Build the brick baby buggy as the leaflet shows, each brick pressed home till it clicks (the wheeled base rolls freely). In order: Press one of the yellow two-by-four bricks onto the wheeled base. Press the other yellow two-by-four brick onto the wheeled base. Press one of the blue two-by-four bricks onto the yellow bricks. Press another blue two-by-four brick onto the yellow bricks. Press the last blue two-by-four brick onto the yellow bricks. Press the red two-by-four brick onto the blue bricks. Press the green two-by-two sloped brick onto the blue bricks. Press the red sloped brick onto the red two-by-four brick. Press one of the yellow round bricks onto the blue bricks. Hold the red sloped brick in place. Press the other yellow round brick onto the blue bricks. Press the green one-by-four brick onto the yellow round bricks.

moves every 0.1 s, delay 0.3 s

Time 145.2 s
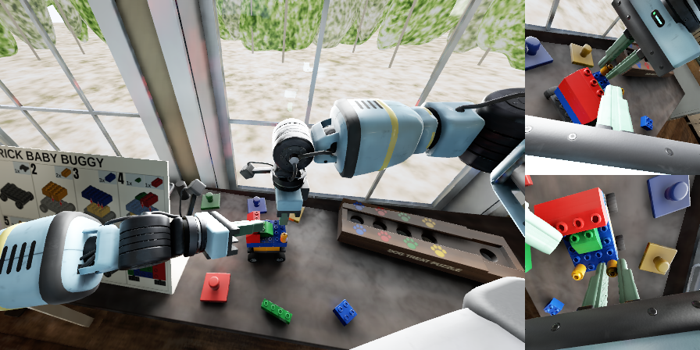C542 R513602321499600500496500600014e590536314 L501594312581541541557455432000e387560259

hold
R500502501500500500500
hold
hold
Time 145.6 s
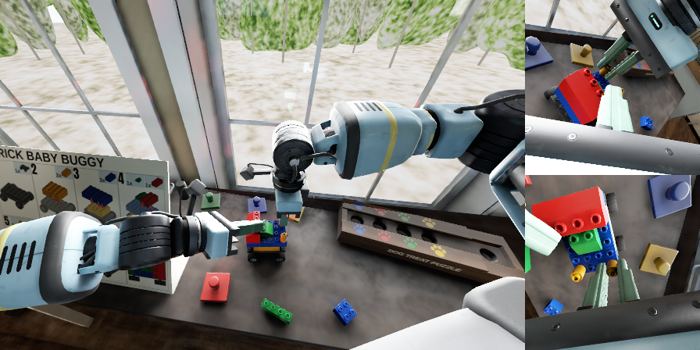C542 R513603321499600500496500600014e590536314 L501594312581541541558455432000e387560259

R499503500
hold
hold
hold
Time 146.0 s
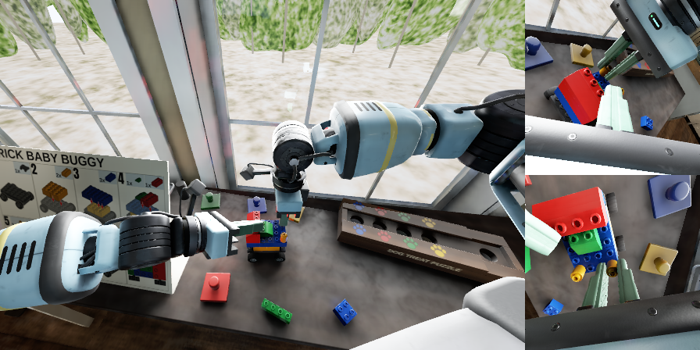C542 R513603321499600500496500600014e590537314 L501594312581541541558455432000e387560259

hold
R500500501
R500497501
hold
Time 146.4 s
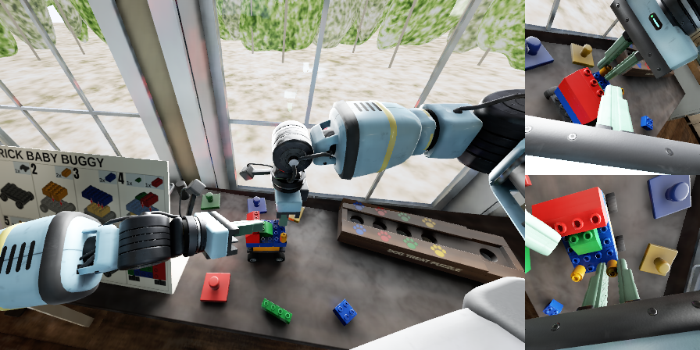C542 R513603321499600500496500600014e590536314 L501594312581541541558455432000e386560259

R500498500
R500501500
R500502500
R500504500
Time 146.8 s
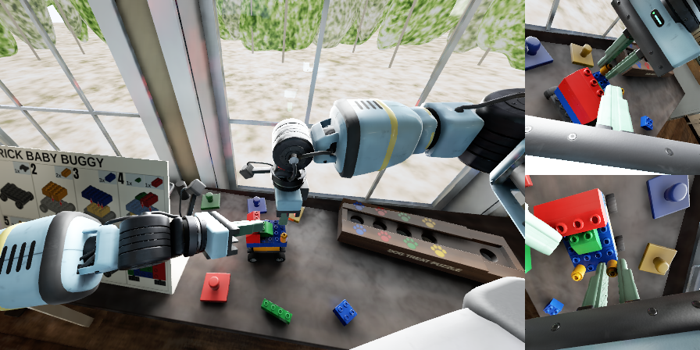C542 R513602321499600500496500600014e590536314 L501594312581541541558455432000e387560259

R500504500
hold
hold
R499501500
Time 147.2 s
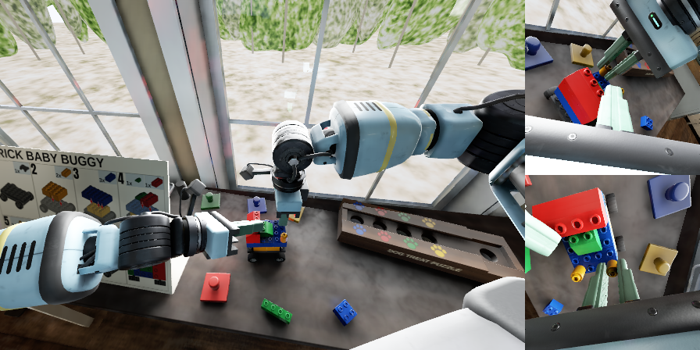C542 R513603321499600500496500600014e590537314 L501594312581541541557455432000e387560259

R498502500
R498503500
R498504500
R498504500500500501500
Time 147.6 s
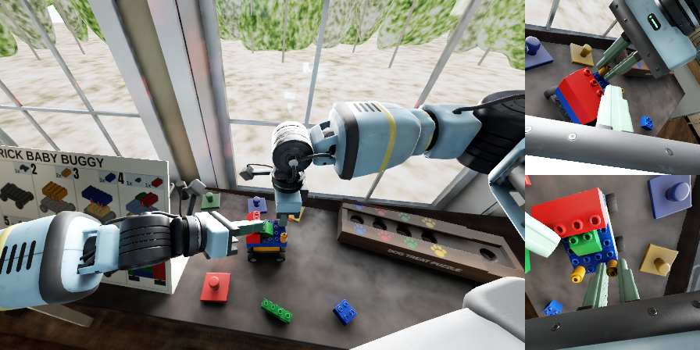C542 R513603321499600500496500600014e590537314 L501594312581541541558455432000e387560259

R498504500
hold
hold
hold
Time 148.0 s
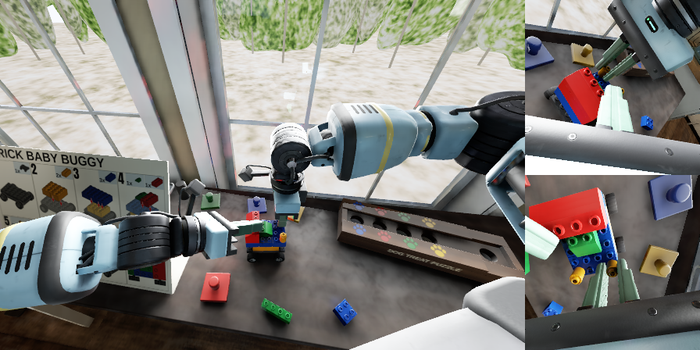C542 R513604321499600500496500600014e589537314 L501594312581541542558455432000e386560259

R500502500
R501500500500500501513
hold
R500500501500500500500
hold
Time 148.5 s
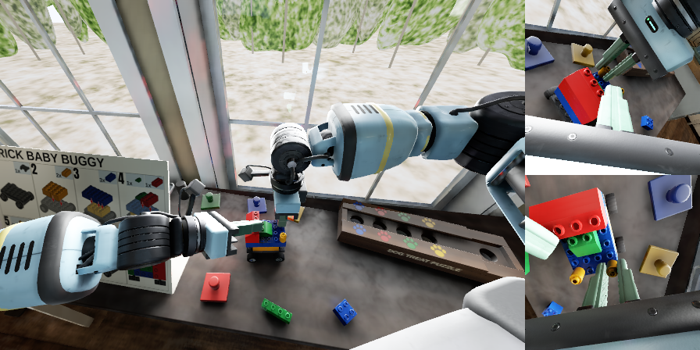C542 R513604321499600500496500600014e590537314 L501594312581541542558455432000e386560259

R500498500e501494499
R500488499
R501478496500498500500
R506478480500490500500
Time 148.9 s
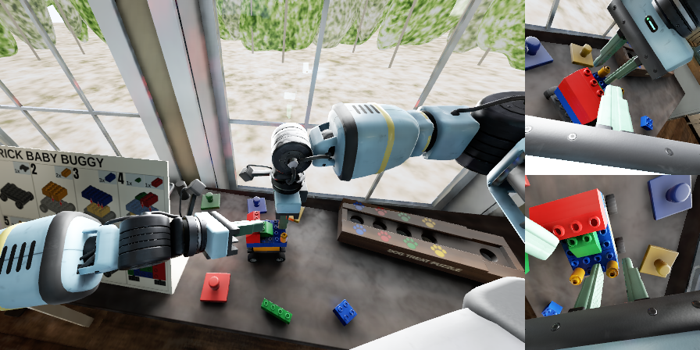C542 R513604321499600500496500600027e590537314 L501594312581541541558455432000e387560259

R511482465500481500500
R512491457500475500500
R509498454499472500540
R502502454499470499540e496497501 Le501500502
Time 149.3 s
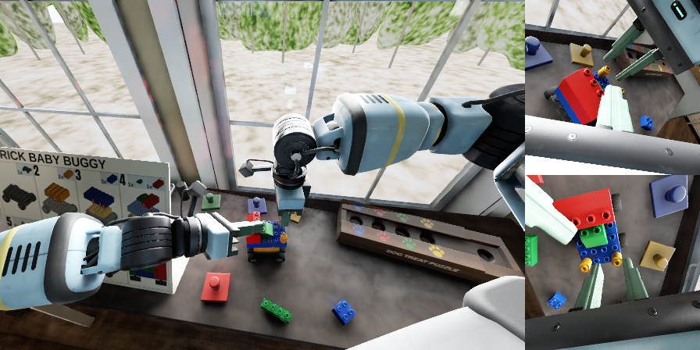C542 R514598318499600500490500599027e592534313 L501595313581541541557455432000e387561259

R494503455500470499540e483496505
R485504457500470500538e471498508
R480507460499470500500e464501510
R482520467499471499500e462509510 Le501499501
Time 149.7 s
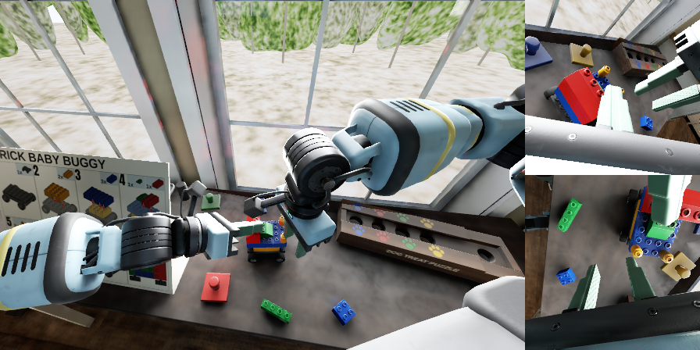C542 R518596299499600500451500587044e594532312 L501595313581541541557455432000e387561259

R486532475500473500500e466519508
R492534485500482500500e478521506
R497527494500492500500e489517503
R499515499
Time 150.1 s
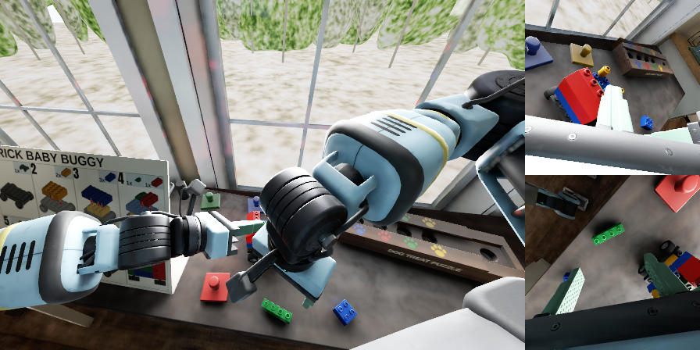C542 R512599281500600500418500557082e580532315 L501594312581541541557455432000e387560259

hold
hold
R500500501
hold
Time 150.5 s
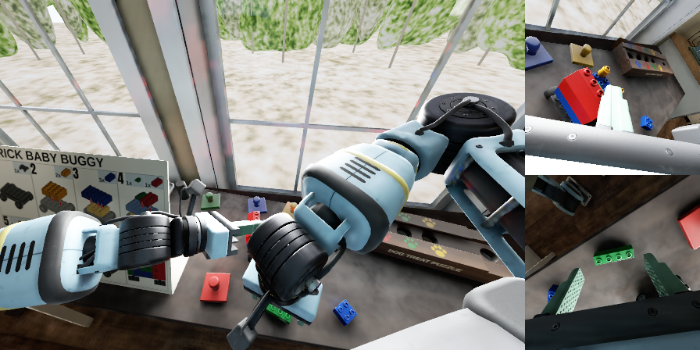C542 R509610277500600500409500542082e573539317 L501594312581541541557455432000e387560259

hold
R500500501
hold
R500500501
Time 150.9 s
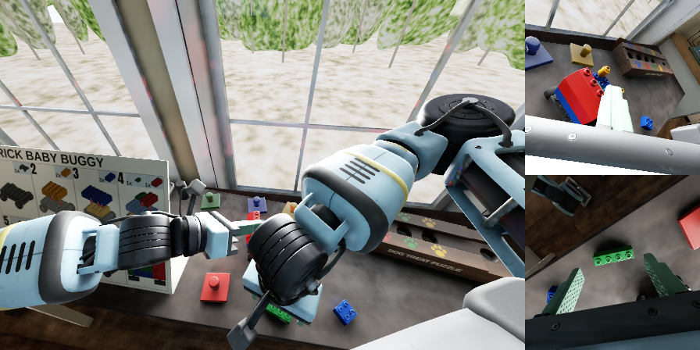C542 R509610277500600500409500542082e574539317 L501594312581541541557455432000e387560259

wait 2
R500507500
R500515500
R500521500
R500522501
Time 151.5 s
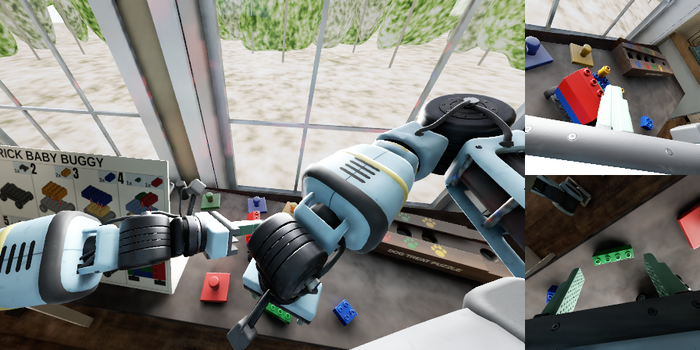C542 R509610277500600500409500542082e574539317 L501594312581541541557455432000e387560259

R500518500
R500512500500499501460
R500507500500500501460
R500503501500500500460
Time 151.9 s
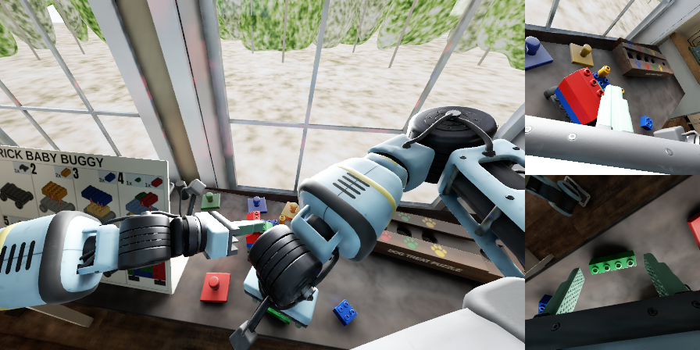C542 R509618277500600500409500542082e573545317 L501594312581541541557455432000e387560259

R500501500500500500460
R500501500500500500490
R500501500500500500490
R500501500500500500490
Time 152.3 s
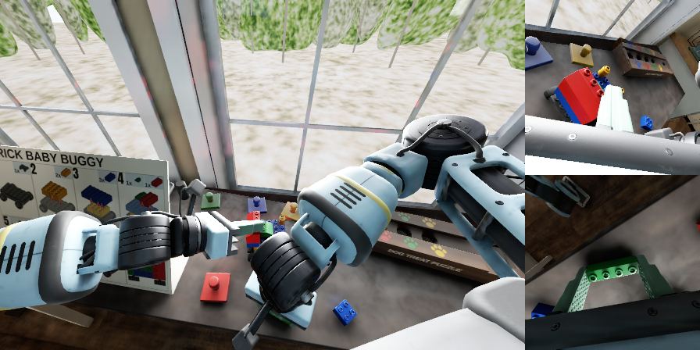C542 R509622277499600500409500542063e573547317 L501594312581541541557455432000e387560259

hold
hold
hold
R500488501
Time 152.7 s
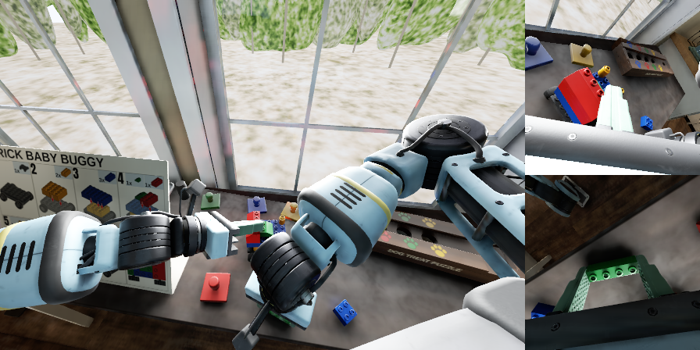C542 R509622277499600500409499542062e573547317 L501594312581541541557455432000e387560259

R499474501500502500500e503481500
R499461503500510500500e506472499
R500454505500518500500e509468497
R501452510499525500500
R502456517499529500500
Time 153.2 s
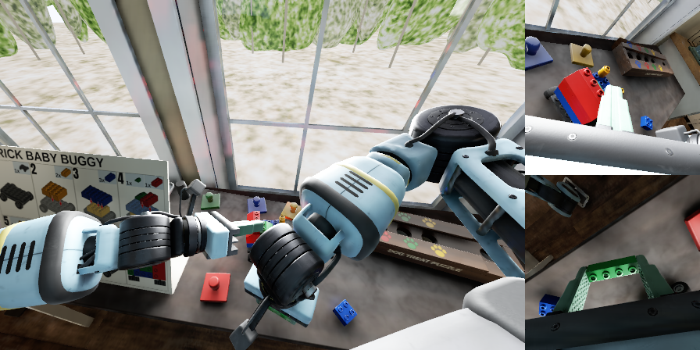C542 R509614278499600500411499545062e574544317 L501594312581541541557455432000e387560259

R503464527499530500500
R504474535500530500500
R505487543500530500500
R506499546500529500500e517501496
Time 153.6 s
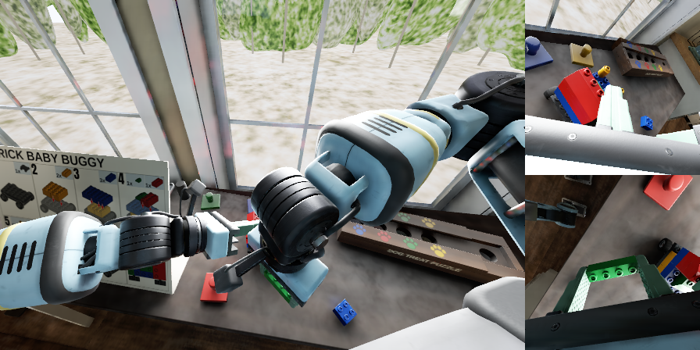C542 R510595283499600500434499575062e580531315 L501594312581541541557455432000e387560259

R506507547500530500500e512503497
R505511545501527500500e508506499
R505514536501518500500e504509500
R503513524500508500500e502507501
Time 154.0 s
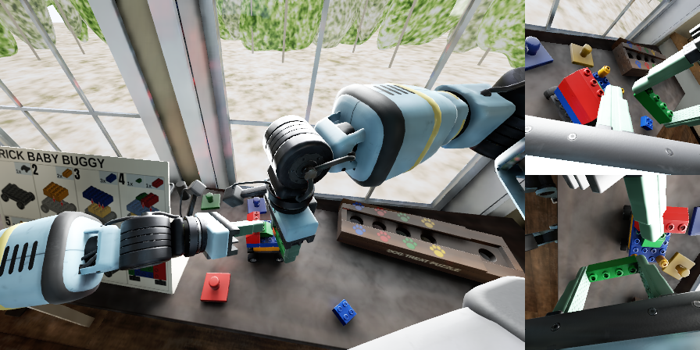C542 R511591302499600499473500596062e588530313 L501595312581541541558455432000e387560259

R502510511
R500503504501500500500
R500501500
hold
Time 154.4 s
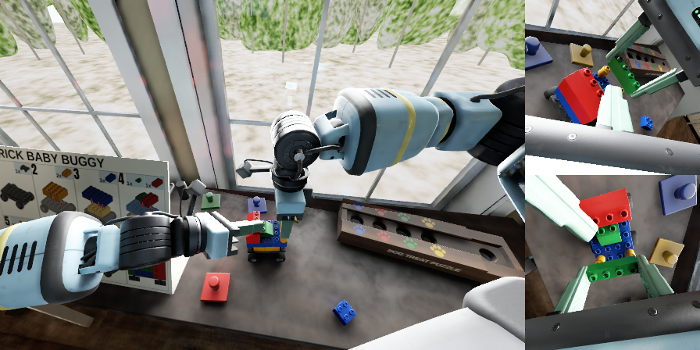C542 R513596315499600499496501600062e591533313 L501594312581541541557455432000e387560259

hold
hold
hold
hold
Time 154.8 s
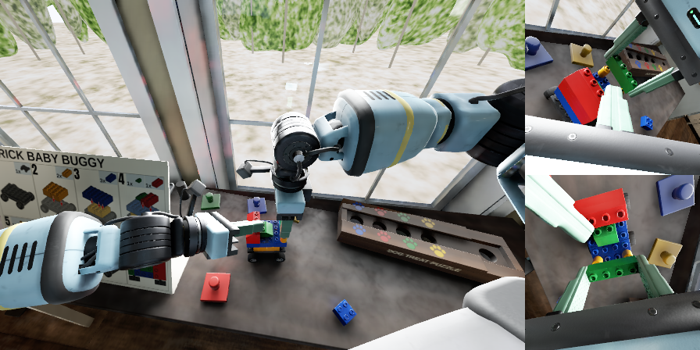C542 R513596316499600500496500600062e591533313 L501594312581541541557455432000e387560259

hold
R501502499
R502504499
R501505500
R500505501
R500504501500499500500
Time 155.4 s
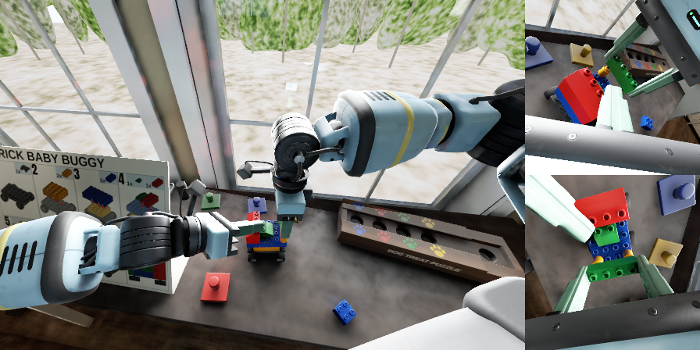C542 R513597315499600500496500600062e591533313 L501594312581541541557455432000e387560259

R500504500
hold
hold
R500503500
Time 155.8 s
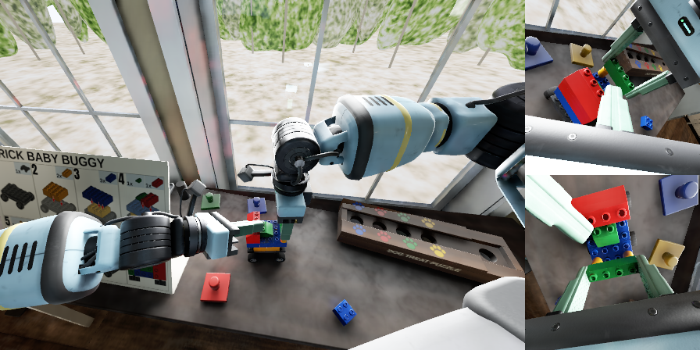C542 R513599315499600500495500600062e591534313 L501594312581541541557455432000e387560259

hold
R500504500
hold
hold
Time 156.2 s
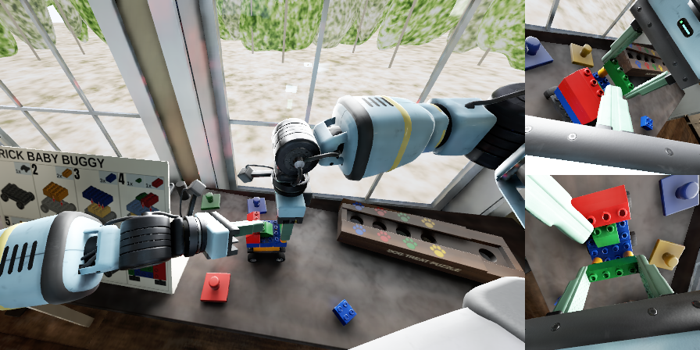C542 R513599316498600501495499600062e591534313 L501594312581541541557455432000e387560259

hold
R500500500
R500497500
R501496500
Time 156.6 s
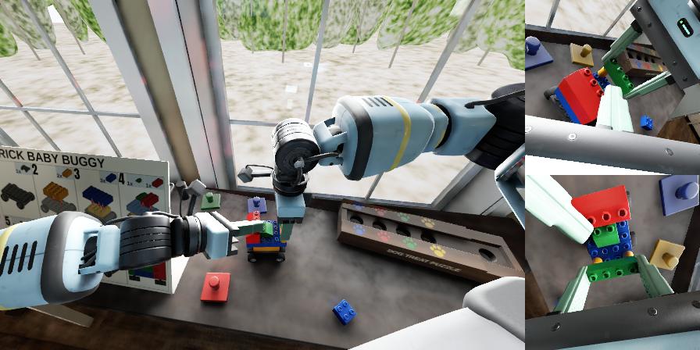C542 R513599316499600500495499600062e591534313 L501594313581541541558455432000e387560259

hold
R501501500
R500503501
R500504501
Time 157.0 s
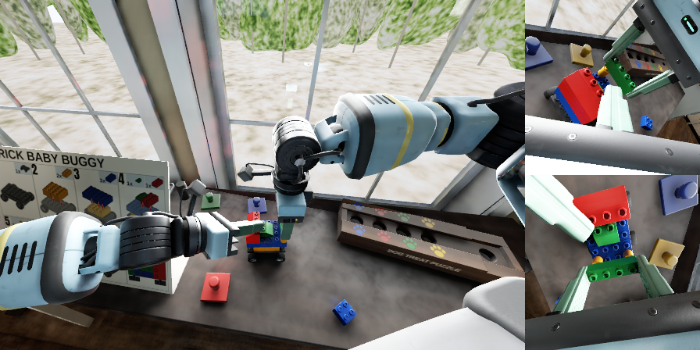C542 R513598315499600500495500600062e591534313 L501594312581541541557455432000e387560259

R500504500
hold
hold
hold
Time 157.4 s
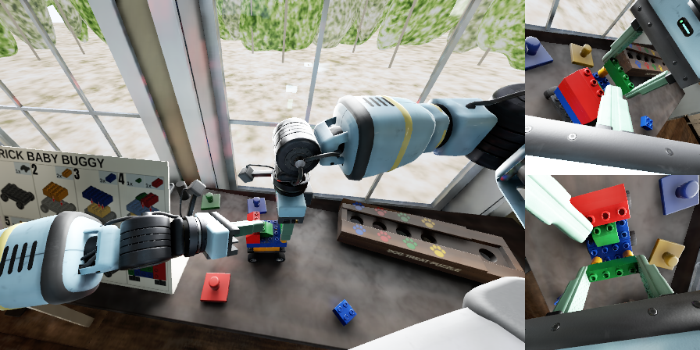C542 R513599315499600500495500600062e591534313 L501594312581541541557455432000e387560259

R500502501
R500503501
R499504500
R499506500
R499506500
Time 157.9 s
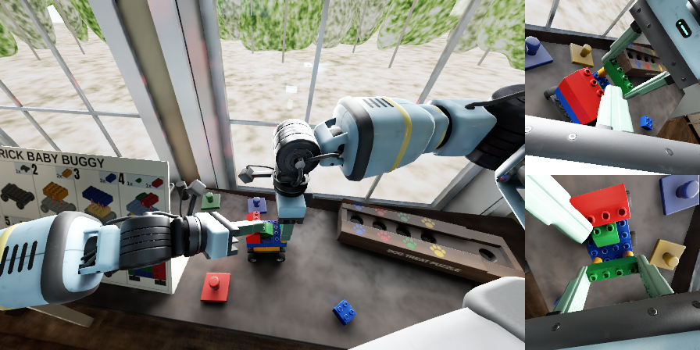C542 R513599316498600500495500600062e591535313 L501594312581541541557455432000e387560259

R499505500
hold
L501504500499500500500
hold
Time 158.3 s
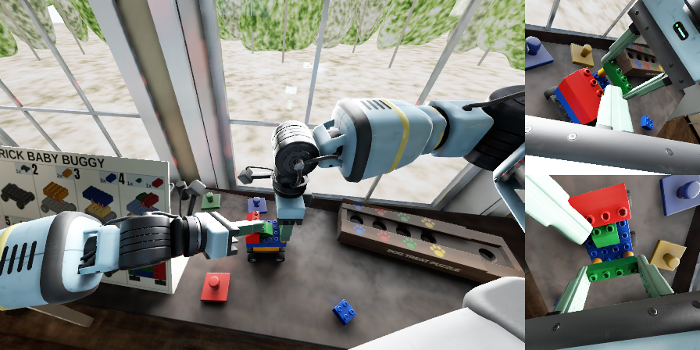C542 R513600316499600501495499600062e591535314 L501594313581541541558455432000e387560259

hold
hold
hold
R500503501
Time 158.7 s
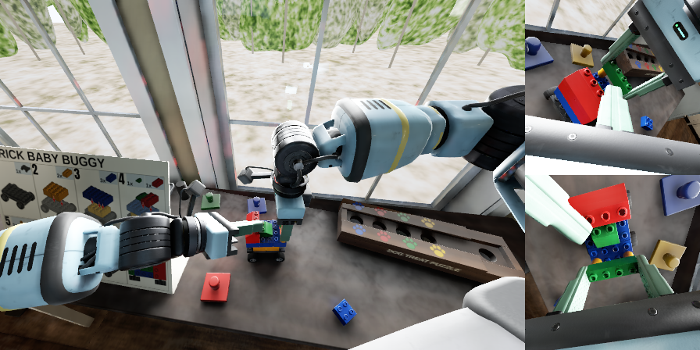C542 R513600316499600501495499600062e591535314 L501594313581541542557455432000e386560259

R501501501499500500513
hold
hold
hold
R500498500 L499502500
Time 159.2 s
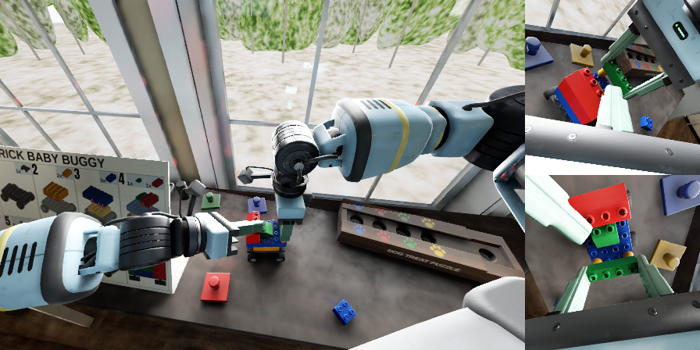C542 R513600316499600500495500600068e591535313 L501594312581541542557455432000e387560259

R500491500 L500494500
R501482499 L499483498499500502500
R510474493 L492472488498501507500
R521470485 L484467477496503512540
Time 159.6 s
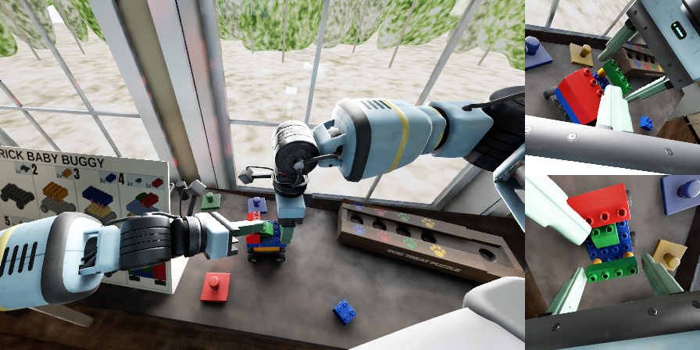C542 R513600316499600500495500600075e591535313 L501594312581541541557454432000e387560259

R531473478 L478467468495504517540
R537478474e537489480 L473472462493505521540
R538484473e539490477 L471476459492505522540
R535489475 L473481461493505520529e494460477
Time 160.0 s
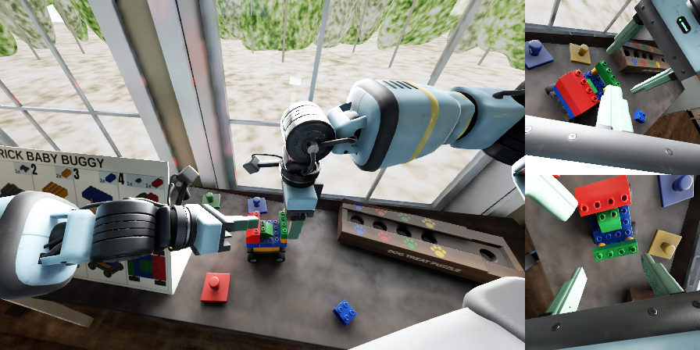C542 R518590312499600500495500600075e596531311 L498584307578550538560458432002e384545258

R526497482 L480490470495504513500e496477483
R515504489 L488499482
R506506496 L493503492
hold
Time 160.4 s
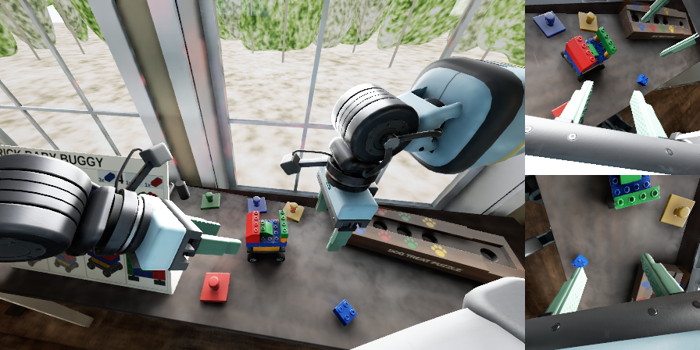C542 R534582302499600500495500600075e612526302 L486572291562574528567470432059e381521248

R500500500 L500500499500500501500
L501500500
hold
hold
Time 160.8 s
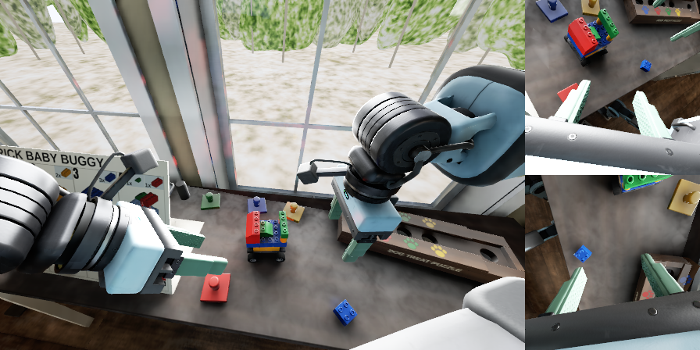C542 R538583299499600500495500600075e616528299 L483572286559577525567471431060e379520245

hold
hold
hold
hold
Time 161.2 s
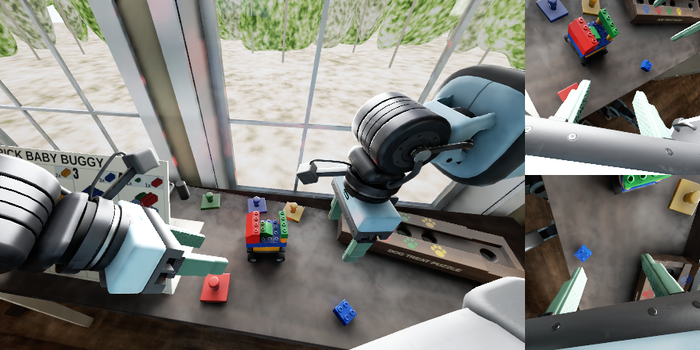C542 R538583299499600500495500600075e616528299 L483572286558577525567472431060e379520245

hold
hold
hold
hold
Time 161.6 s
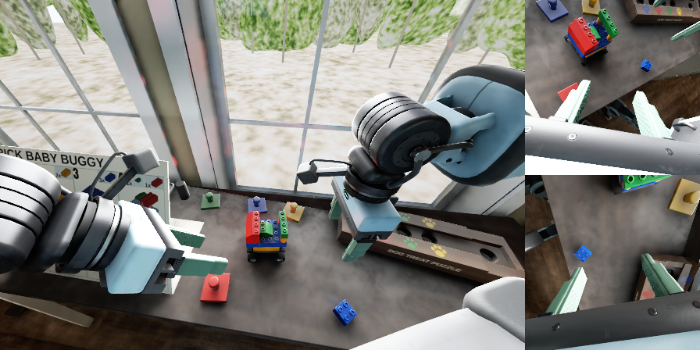C542 R538583299499600500495500600075e616528299 L483572286558577525567472431060e379520245

hold
hold
hold
hold
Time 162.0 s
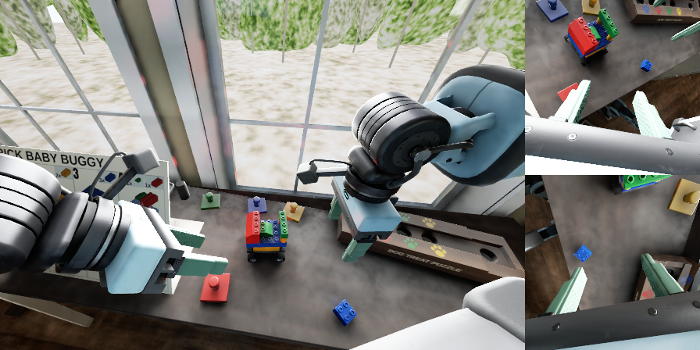C542 R538583299499600500495500600075e616528299 L483572286558577525567472431060e379520245

done
